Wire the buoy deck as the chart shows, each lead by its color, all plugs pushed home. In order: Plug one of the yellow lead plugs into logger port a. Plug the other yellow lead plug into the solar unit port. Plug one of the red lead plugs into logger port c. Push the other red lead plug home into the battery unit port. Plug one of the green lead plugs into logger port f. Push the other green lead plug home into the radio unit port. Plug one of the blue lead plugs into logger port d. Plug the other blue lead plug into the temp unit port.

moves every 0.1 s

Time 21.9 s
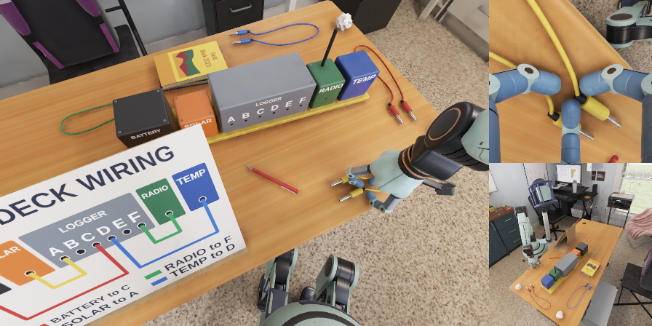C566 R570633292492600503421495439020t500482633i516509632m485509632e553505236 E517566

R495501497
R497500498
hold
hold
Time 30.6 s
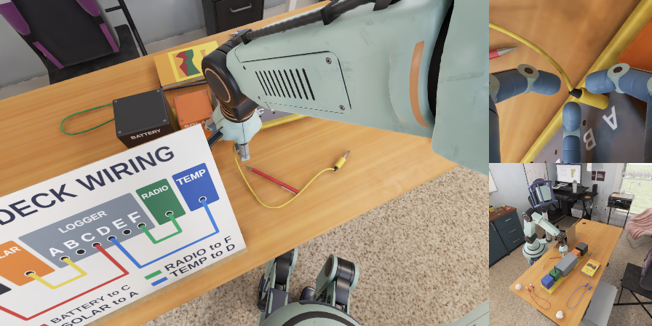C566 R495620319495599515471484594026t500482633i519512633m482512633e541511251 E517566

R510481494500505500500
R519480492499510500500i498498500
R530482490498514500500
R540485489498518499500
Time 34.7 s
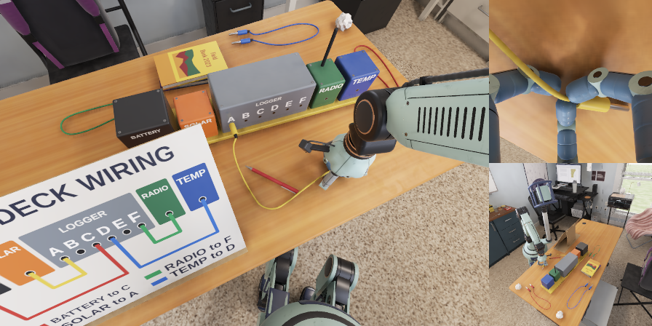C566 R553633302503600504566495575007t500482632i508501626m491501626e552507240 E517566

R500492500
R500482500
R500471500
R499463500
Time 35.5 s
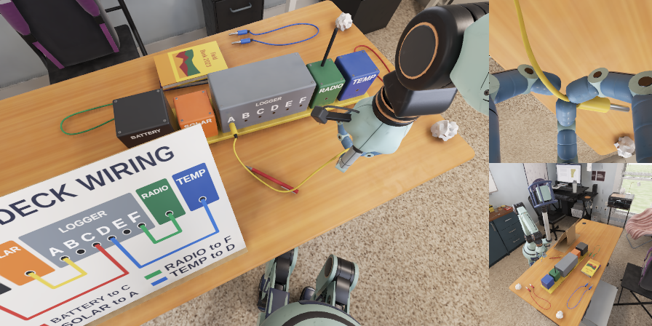C566 R550601302503600506562493578007t500482633i508501625m491501626e553503220 E517566

R484449499502493502500
R477453499503489503500
R466462499505485505500
R456475499506481506500
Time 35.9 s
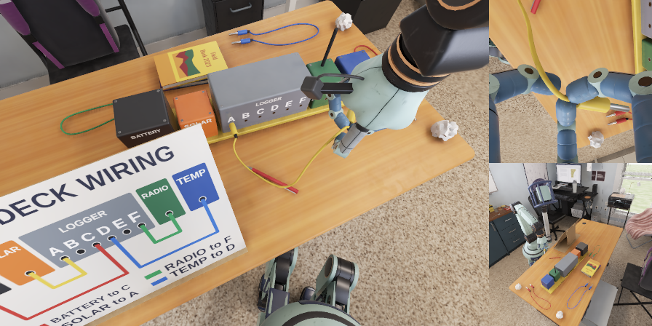C566 R538583302496599513547491588007t500482633i508501625m491501626e556503211 E517566

R451491499506478508500
R448504500506477509500
R448514500506478509500
R448520499505478510500
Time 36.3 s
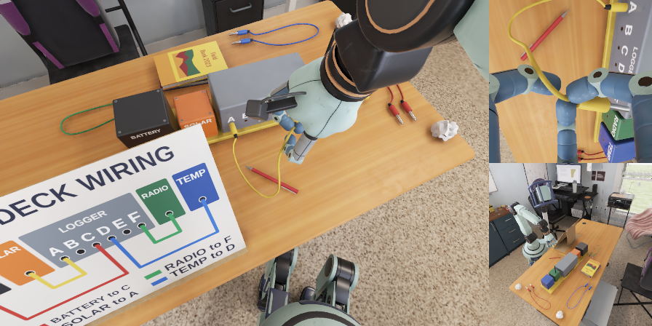C566 R515585302479596517517486598007t500482633i508501625m491501626e560503212 E517566

R452522500504479510500
R456523500503481510500
R463523500502484509500
R472520500501487507500
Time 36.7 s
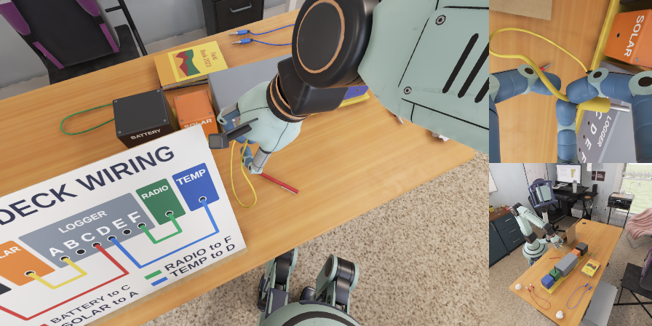C566 R497594302464592513493483598007t500482633i508501625m491501626e558503221 E517566

R485512500501492504500
R495505500
R499501500
R500501500500500501500
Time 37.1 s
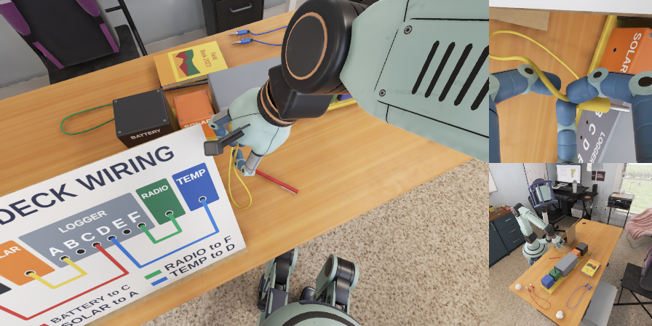C566 R494596302461591512489482598007t500482633i508501625m491501626e557503224 E517566

hold
R500500500
hold
hold
R503506503499499501500
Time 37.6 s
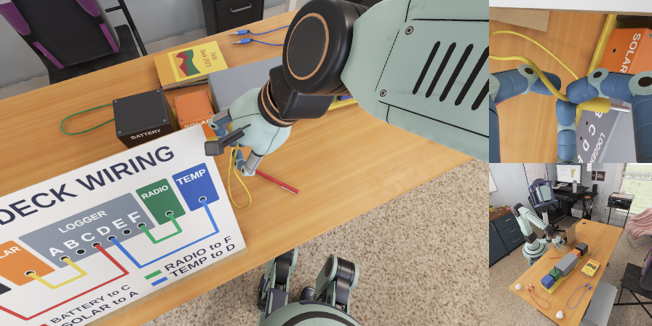C566 R495597302460591512489482598007t500482633i508501625m491501626e557503224 E517566

R508514507499496503500
R510521510498495504500
R509524511498496503500
R506525511499497502500
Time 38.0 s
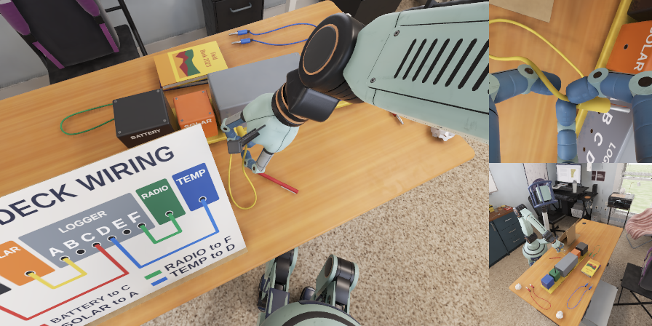C566 R498606306455589507483484597007t500482633i508501625m491501626e553504231 E517566

R502525510499498501500
R497525508
R490523505500501499500
R485520502501503498500
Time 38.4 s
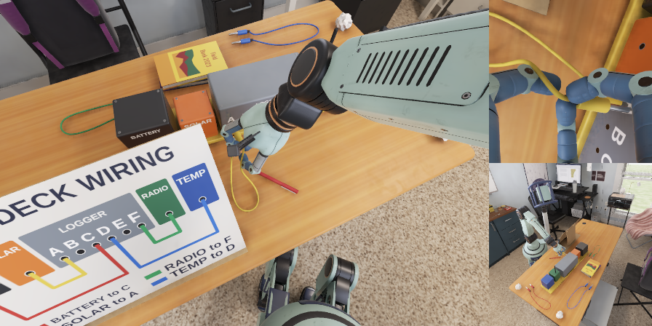C566 R496616309455589506483485597007t500482633i508501625m491501626e550506240 E517566

R480517499502504497500
R478513496502504497500
R477509494502503498500
R479507493501502499500
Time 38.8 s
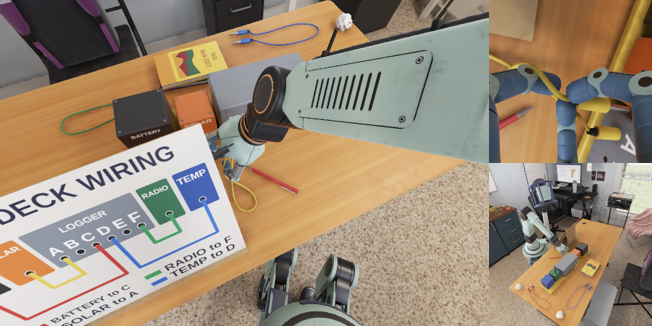C566 R486622307459591510487483598007t500482633i508501625m491501626e547508244 E517566

R483505493501501499500
R486503494501501499500
R488502495
R490502497
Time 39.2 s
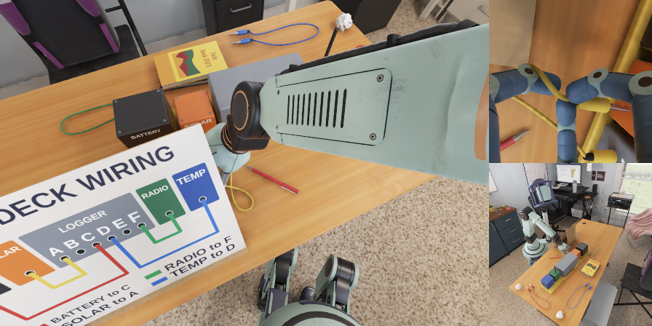C566 R480623305461591511488483598007t500482633i508501625m491501626e545508246 E517566

R491503497
R493503500
R495502503
R496501506
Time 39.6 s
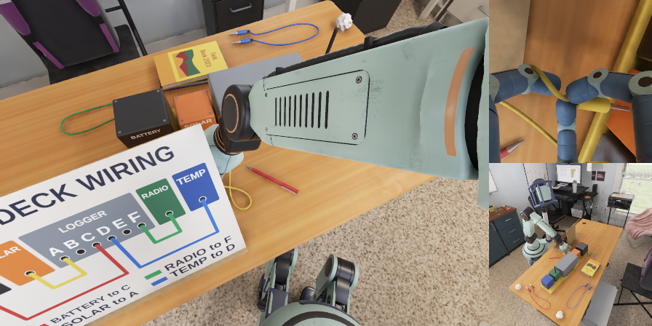C566 R478624306461591511488483598007t500482633i508501625m491501626e544509247 E517566

R497500507
R497500508
R497499508
R498500506
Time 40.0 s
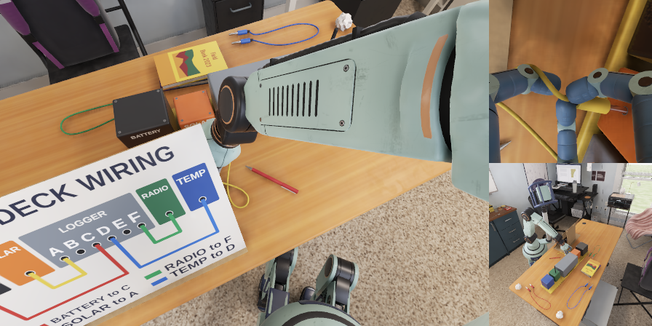C566 R476624309461591511488483598007t500482633i508501625m491501626e542510250 E517566

hold
hold
hold
R500499502501496500500
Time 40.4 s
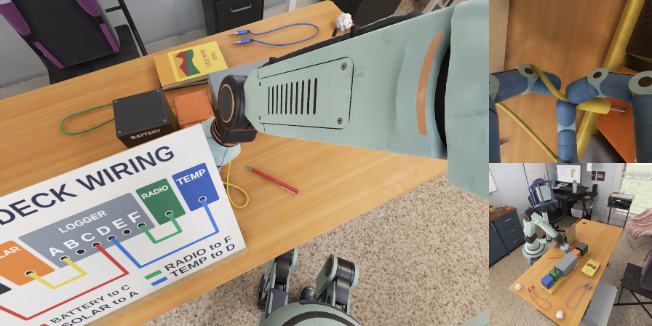C566 R476624309460591511487482598007t500482633i508501625m491501626e542510250 E517566

R499499505502492501500
R498499506503491501500
R498498507503491501500
R497498508502491501500
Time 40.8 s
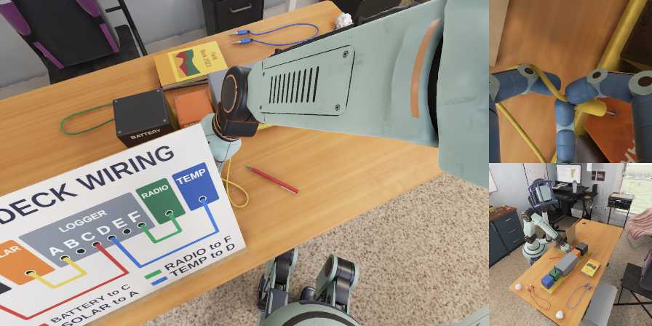C566 R476623311458590509475479594008t500482633i508500624m490500626e542511252 E517566

R497499509502492501500
R497500509
R496499512
R495499514
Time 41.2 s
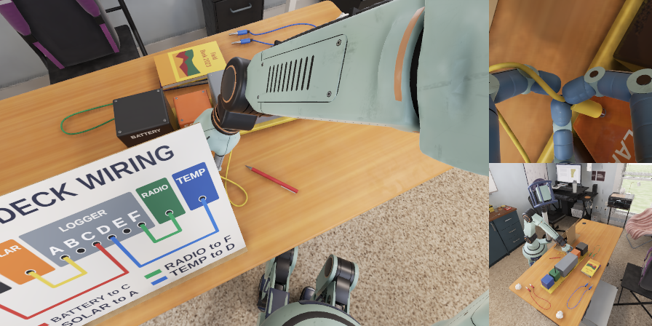C566 R475624314457590508470478593008t500482633i508498623m490496624e541512254 E517566

R495500515
hold
hold
R498499506
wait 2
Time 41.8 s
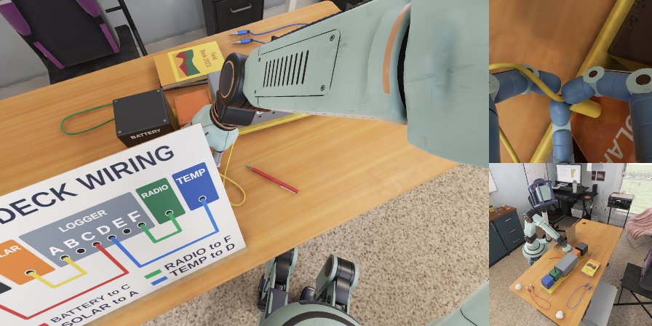C566 R474624316457590508470477593009t500482633i508497623m490496624e540513256 E517566

R500499502
R501499499
R501499496
R502500494
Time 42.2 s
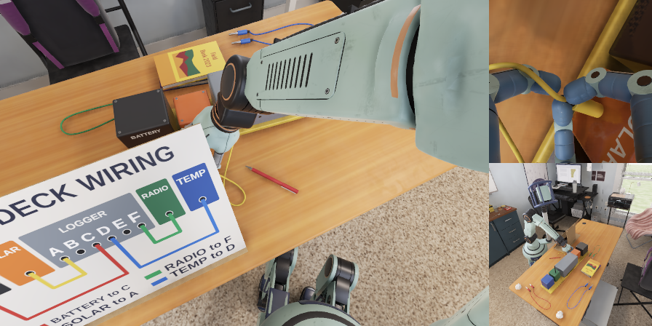C566 R475623315457590508470477593008t500482633i507500624m490498625e541512254 E517566

R501500495
hold
hold
hold
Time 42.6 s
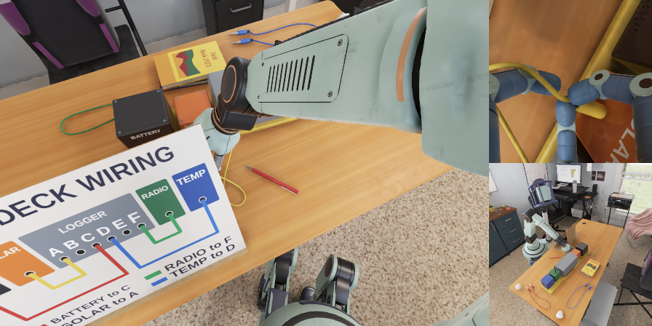C566 R475623314457590508470477593008t500482633i507503625m490501626e541512253 E517566

Ri511508509m492508507
Ri513509510m491510508
Ri514510510m491511508
R500499500i505503503m494509505
